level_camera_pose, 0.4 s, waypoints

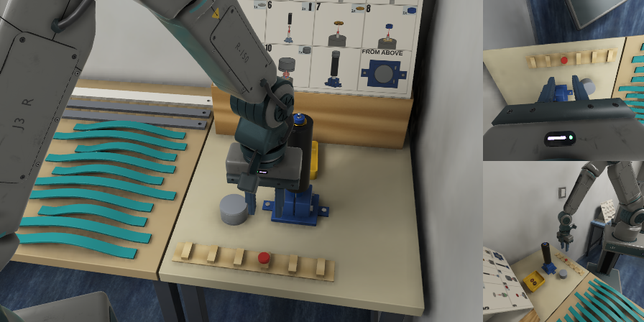R 10 619 551, 0 100 0, -98 0 18, 34. Base. Camera 762, -3 68 73, 100 5 0
R502655388500600500402500518034 B500500500

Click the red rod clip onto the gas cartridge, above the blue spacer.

R501684385501600500402501518034
